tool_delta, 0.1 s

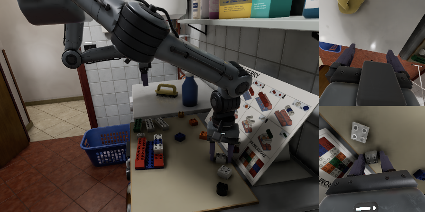R 178 447 554, -1 100 0, -96 -1 28, 45. L -110 337 1136, 0 100 0, 17 0 -98, 94. Base. Camera 474, -3 40 91, 100 7 0

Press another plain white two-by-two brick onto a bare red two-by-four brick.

R500500500500500500460 L500500500 B500500500
